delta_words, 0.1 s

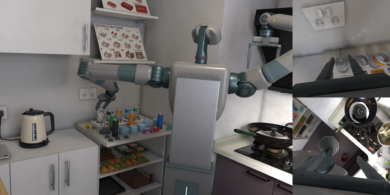R 648 83 1476, 0 100 0, 94 0 -35, 128. L -327 505 2016, -43 73 54, 78 0 62, 55. Base. Camera 651, 1 19 98, 100 -6 0

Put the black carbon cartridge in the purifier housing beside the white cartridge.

R right 0 L right 1 up 27 near 4 tipaway 0 B500500500
